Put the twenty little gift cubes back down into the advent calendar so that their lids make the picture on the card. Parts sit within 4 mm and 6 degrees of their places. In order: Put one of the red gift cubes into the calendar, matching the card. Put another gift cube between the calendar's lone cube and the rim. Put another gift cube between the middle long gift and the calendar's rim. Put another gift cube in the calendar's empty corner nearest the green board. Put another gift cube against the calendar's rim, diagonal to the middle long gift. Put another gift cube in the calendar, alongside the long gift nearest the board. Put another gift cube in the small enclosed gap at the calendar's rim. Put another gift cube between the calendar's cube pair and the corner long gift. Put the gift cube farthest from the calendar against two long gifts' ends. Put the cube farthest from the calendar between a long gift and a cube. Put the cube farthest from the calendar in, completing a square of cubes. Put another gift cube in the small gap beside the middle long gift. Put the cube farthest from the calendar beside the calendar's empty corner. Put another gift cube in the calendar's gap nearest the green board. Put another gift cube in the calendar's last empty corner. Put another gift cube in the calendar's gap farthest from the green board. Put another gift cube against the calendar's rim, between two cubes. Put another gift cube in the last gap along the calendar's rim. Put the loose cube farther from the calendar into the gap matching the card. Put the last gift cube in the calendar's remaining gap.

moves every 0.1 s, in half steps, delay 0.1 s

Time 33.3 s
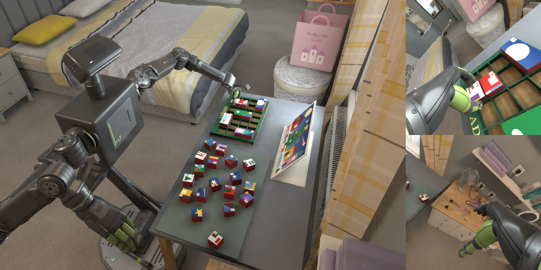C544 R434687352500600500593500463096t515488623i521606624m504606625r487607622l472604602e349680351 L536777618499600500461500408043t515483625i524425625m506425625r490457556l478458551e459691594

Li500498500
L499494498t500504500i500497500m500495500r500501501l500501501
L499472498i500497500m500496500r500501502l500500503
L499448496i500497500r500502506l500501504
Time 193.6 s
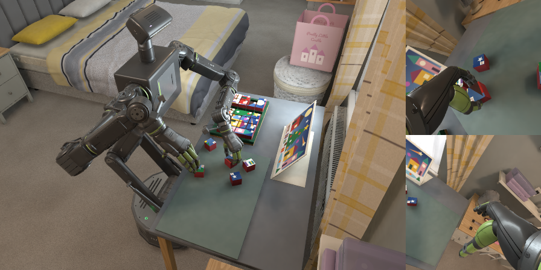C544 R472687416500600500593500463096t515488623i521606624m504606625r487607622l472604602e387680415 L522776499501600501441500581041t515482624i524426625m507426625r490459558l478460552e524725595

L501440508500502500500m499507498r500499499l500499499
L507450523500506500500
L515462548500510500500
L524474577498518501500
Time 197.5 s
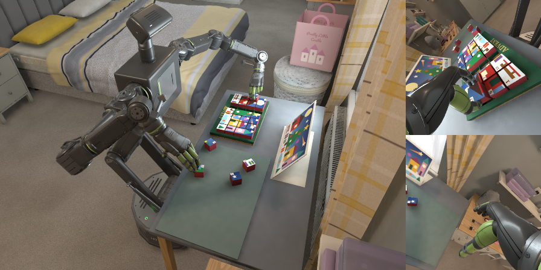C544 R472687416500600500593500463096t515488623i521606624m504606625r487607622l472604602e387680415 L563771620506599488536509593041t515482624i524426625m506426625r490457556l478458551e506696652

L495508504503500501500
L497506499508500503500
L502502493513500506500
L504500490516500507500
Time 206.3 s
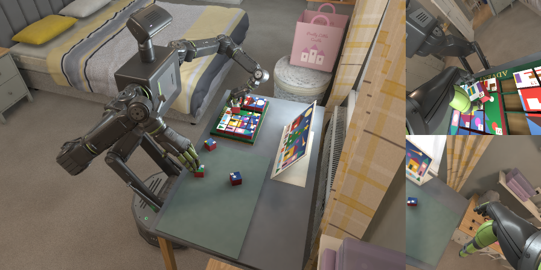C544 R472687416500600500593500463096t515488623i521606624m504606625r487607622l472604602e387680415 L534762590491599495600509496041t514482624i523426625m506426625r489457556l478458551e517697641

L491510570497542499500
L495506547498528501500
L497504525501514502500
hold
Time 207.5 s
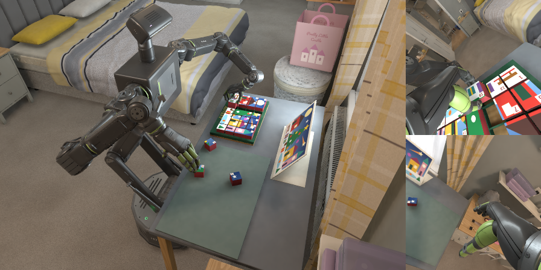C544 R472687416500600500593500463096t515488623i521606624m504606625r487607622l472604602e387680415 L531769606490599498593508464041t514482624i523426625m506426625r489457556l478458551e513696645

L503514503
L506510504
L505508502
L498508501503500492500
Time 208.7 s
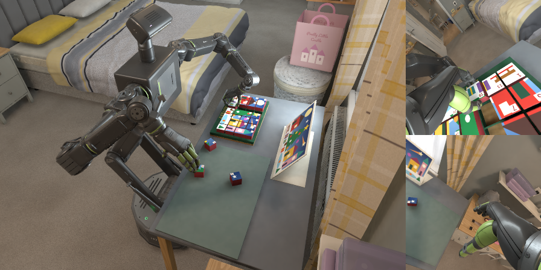C544 R472687416500600500593500463096t515488623i521606624m504606625r487607622l472604602e387680415 L531774606502600503593499463041t514481624i523426625m506426625r489457556l478458551e513698646

L498514501
L500508500t500489498i500506499m500505499
L498504501t500496500i500502500m500502500
Lt500501500i500499500m500499500
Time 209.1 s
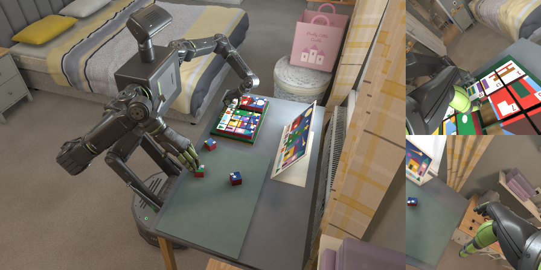C544 R472687416500600500593500463096t515488623i521606624m504606625r487607622l472604602e387680415 L531777606502600503593500463041t514482624i524426625m506426626r489457556l478458551e513699645

Lt500503500i500497500m500497500
Lt500503500i500496500m500496500
hold
Lt501501500r500501502l500501501
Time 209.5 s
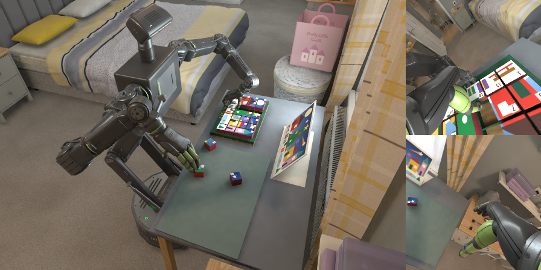C544 R472687416500600500593500463096t515488623i521606624m504606625r487607622l472604602e387680415 L531777606502600503593500463048t514485625i524423626m506422626r489457556l478458551e513699645

Lt501500500r500502506l501502505
L500494500t501503500i500496500m500497500r500501504l500501504
L500472500r501503504l501502504
L499452498500498500500r501502504l501502503
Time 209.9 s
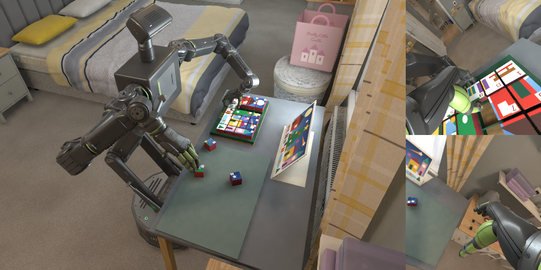C544 R472687416500600500593500463096t515488623i521606624m504606625r487607622l472604602e387680415 L531776606502600503593500463052t515487625i524420626m506420626r490458560l478460555e513699645

L499450486500492500500l501501503
L497460465500482500500r500500502l500500503
L497474432500468500500r500500502e523502476
L497486405500456500500e533506463
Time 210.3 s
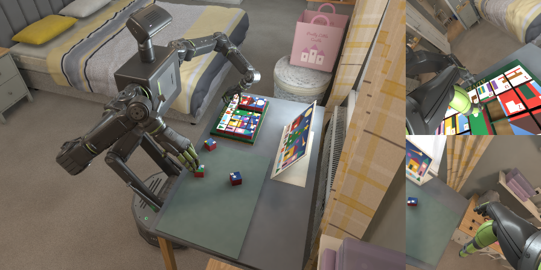C544 R472687416500600500593500463096t515488623i521606624m504606625r487607622l472604602e387680415 L531767600502600503596499473055t515488625i524418626m506419626r491460564l479461559e513696646

L496492386497446499500
L494496371497438499500r499499501
L494498367497436499500
L494498367497436499500
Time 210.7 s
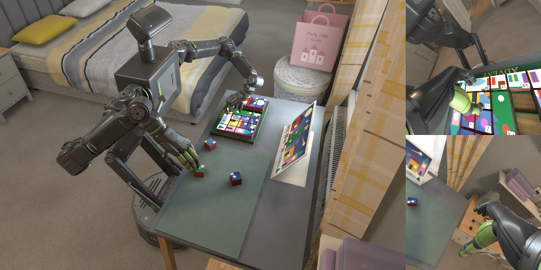C544 R472687416500600500593500463096t515488623i521606624m504606625r487607622l472604602e387680415 L530766574501600503599498513055t515488625i524418626m506419626r490460566l478461559e520699637

L494498367497436499500e525520449
L494498365497436497500e523516450
L494498367497436497500e522516446
L494498367495436498500e520518442
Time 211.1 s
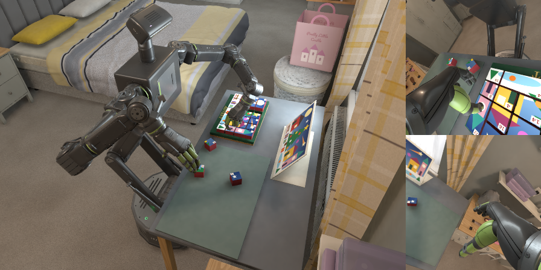C544 R472687416500600500593500463096t515488623i521606624m504606625r487607622l472604602e387680415 L529766545501600503582497557055t515489625i524418626m506419626r490460566l478461560e526704625

L493500369495436498500e521514438
L493500369497436497500
L494498367497436499500
L496498364497436497500
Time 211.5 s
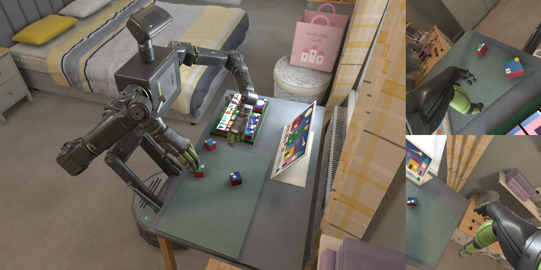C544 R472687416500600500593500463096t515488623i521606624m504606625r487607622l472604602e387680415 L527766517501600503547497588055t515489625i524418626m506419626r490460566l478461560e530707611

L494500367497436497500
L493504369497438497500
L496508381497444497500
L496512398497450497500
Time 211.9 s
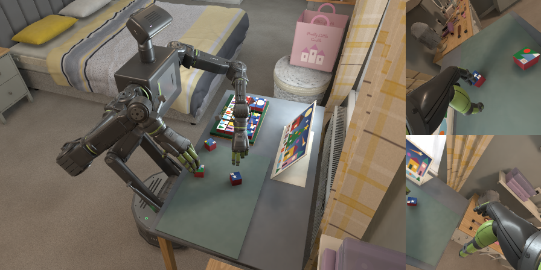C544 R472687416500600500593500463096t515488623i521606624m504606625r487607622l472604602e387680415 L526767488500600502503498600055t515489625i524418626m506419626r490460566l478461560e532709589

L497514428497462497500
L499512453497476497500
L500506478499488496500
L500500494499496498500
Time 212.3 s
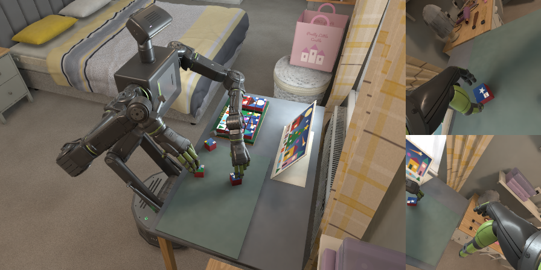C544 R472687416500600500593500463096t515488623i521606624m504606625r487607622l472604602e387680415 L525770473500600501479499598055t515489625i524418626m506419626r490460566l478461560e528714574

hold
hold
L499512503
L501528502
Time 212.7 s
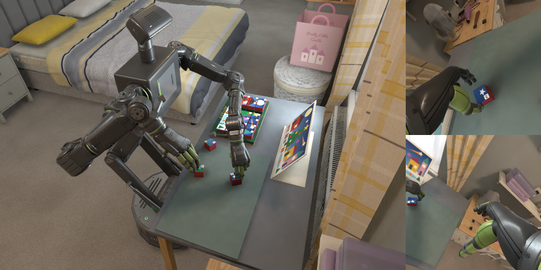C544 R472687416500600500593500463096t515488623i521606624m504606625r487607622l472604602e387680415 L525770473501600501479499598055t515489625i524418626m506419626r490460566l478461560e528714572

L501534502
L499532503500498500500t500495500i500505500m500505500
L497524503
L499514503t500495500i500505500m500506500e497502497
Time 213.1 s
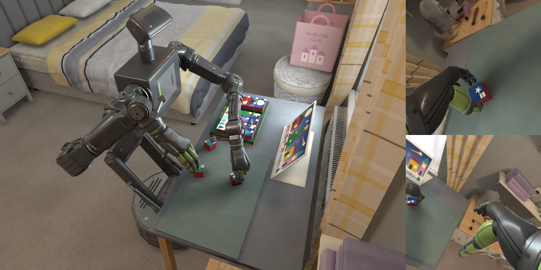C544 R472687416500600500593500463096t515488623i521606624m504606625r487607622l472604602e387680415 L525777473501600501478499598050t515486625i524421626m506421626r490460566l478461560e526717572

Lt500496500i500505500m500506500e501496497
Lt500496500i500505500m500506500
Lt500501500i500506500m500500499
Lt500497499i500502499m500502499
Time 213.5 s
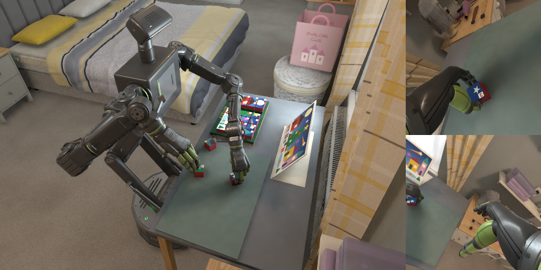C544 R472687416500600500593500463096t515488623i521606624m504606625r487607622l472604602e387680415 L526779473501600501478499598043t515484625i524426626m506426626r490460566l478461560e526718572

L499496503t501490498i500503499m500505498r500500498l501500498
L499482503t501483497i499505499m500507498r500500497
L499466503i499506499m500507498l501499497
L499448503i499507499m500508498r500500497
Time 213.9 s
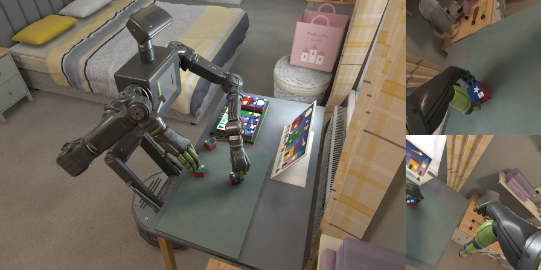C544 R472687416500600500593500463096t515488623i521606624m504606625r487607622l472604602e387680415 L525776473501600501478499597041t515482624i524426625m506427625r490460564l479461558e526717572

L500440504500502500500r500500497l501500497
L503444518500508500500r500500497l500500498
L510456535499518498500r500500497l500500498
L519470564501532497500r500499497l500500498
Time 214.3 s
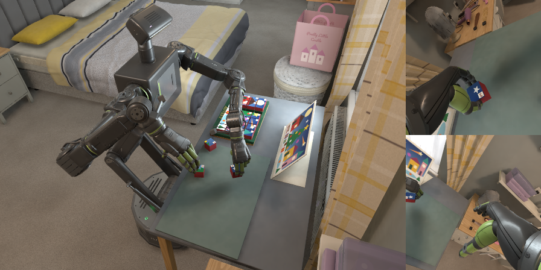C544 R472687416500600500593500463096t515488623i521606624m504606625r487607622l472604602e387680415 L526765475501600501482499598041t515482624i523427625m506427625r490460561l479460555e529712574

L526480588502546499500
L535490609502556499500r500499498l500499498
L539494620502562499500
L537498621504564499500e499486578
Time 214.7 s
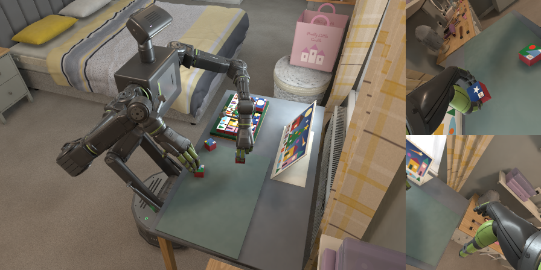C544 R472687416500600500593500463096t515488623i521606624m504606625r487607622l472604602e387680415 L533762495503600502517498599041t515482624i523427625m506427625r490459558l478460552e533707590

L537500621504564499500r500499499l500499499e496486566
L538498623504566499500
L538498623504566500500
L539500625506566500500r500499499
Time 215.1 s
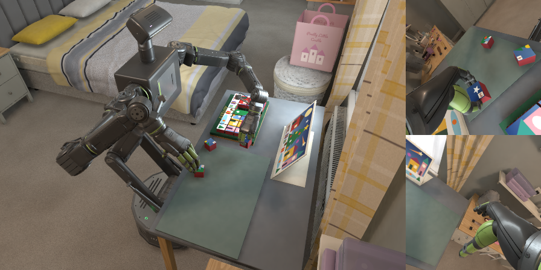C544 R472687416500600500593500463096t515488623i521606624m504606625r487607622l472604602e387680415 L541762520506600502560495580041t515482624i523427625m506427625r490458557l478459551e532704606

L538500623506564500500
L539500625508564499500e497482525
L538500623508564499500e499478520
L539500625508564499500e500480517
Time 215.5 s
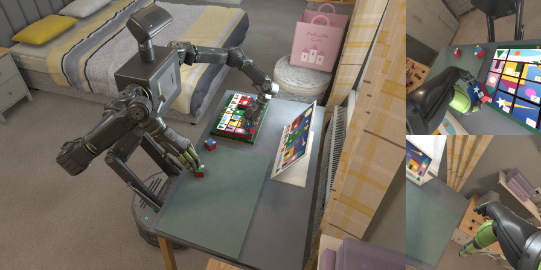C544 R472687416500600500593500463096t515488623i521606624m504606625r487607622l472604602e387680415 L550762546508600503590492543041t515482624i523427625m506427625r490457556l478459551e531702613

L539500625508564499500e498484518
L539502625509564501500e497484519
L538504623511564500500e495486519
L534506613510558498500e497486519
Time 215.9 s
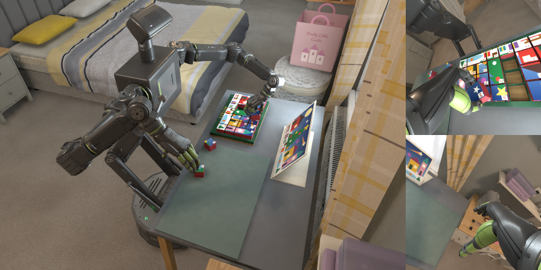C544 R472687416500600500593500463096t515488623i521606624m504606625r487607622l472604602e387680415 L558762572509600503600491498041t515482624i523427625m506427625r490457556l478459551e530698618

L530506598508550499500
L522508571506536500500
L514508546506524500500
L506504526504512500500
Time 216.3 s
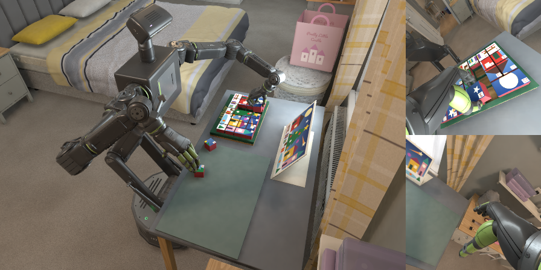C544 R472687416500600500593500463096t515488623i521606624m504606625r487607622l472604602e387680415 L564764590511599504593491466041t515482624i523427625m506427625r490457556l478459551e529696622

hold
hold
hold
L501512504
L504526505
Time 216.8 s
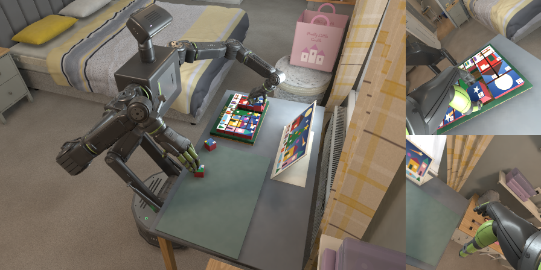C544 R472687416500600500593500463096t515488623i521606624m504606625r487607622l472604602e387680415 L565764592511599505592492462041t515482624i523427625m506427625r490457556l478459551e529696623

L502532506
L499526503
L496520500
L495514498
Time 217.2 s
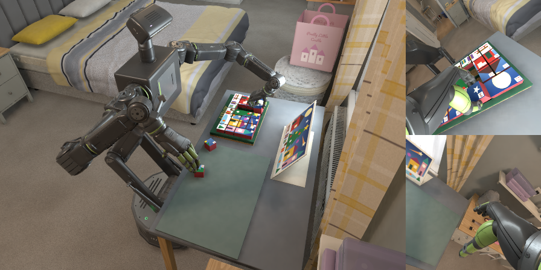C544 R472687416500600500593500463096t515488623i521606624m504606625r487607622l472604602e387680415 L566770592511599505592492462041t515482624i523427625m506427625r490457556l478458551e529699621

L493510498498500501500
L494508500
L499506503496500506500
L506504504494500513500
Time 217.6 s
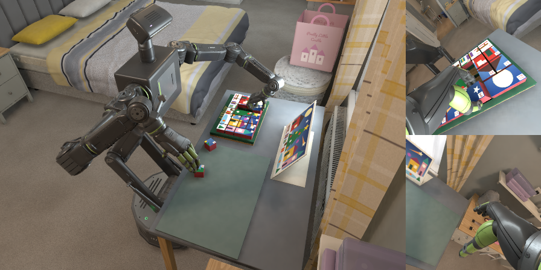C544 R472687416500600500593500463096t515488623i521606624m504606625r487607622l472604602e387680416 L565773592510599505592492462041t515482624i523427625m506427625r490457556l478458551e528700621

L509504505493500516500
L507504506494500513500
L504504505497500508500
hold
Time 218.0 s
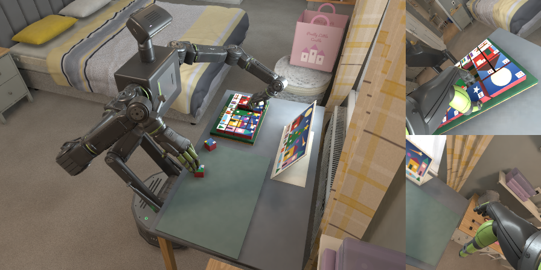C544 R472687416500600500593500463096t515488623i521606624m504606625r487607622l472604602e387680415 L566774592500600501593500463041t515482624i523427625m506427625r490457556l478459551e530702617

L499498503
hold
L499498503
L499506503
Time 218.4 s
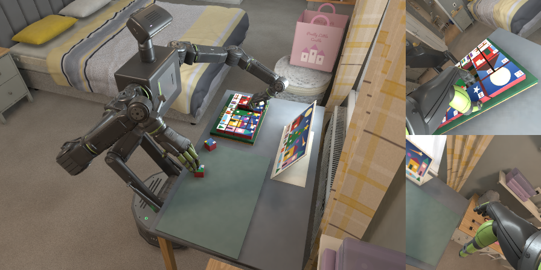C544 R472687416500600500593500463096t515488623i521606624m504606625r487607622l472604602e387680415 L566774592499600500593501463041t515482624i523427625m506427625r490457556l478459551e530702616

L499514503
L499514503
L499508503t501489498i500505499m500506498
Lt500496500i500502500m500502500
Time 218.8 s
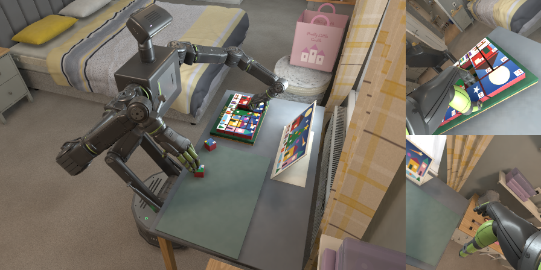C544 R472687416500600500593500463096t515488623i521606624m504606625r487607622l472604602e387680415 L566777592499600500593501463041t515482624i523427625m506427625r490457556l478458551e530703615

L499500503t500501500i500499500m500499500
Lt500503500i500497500m500497500
Li500497500m500497500
hold
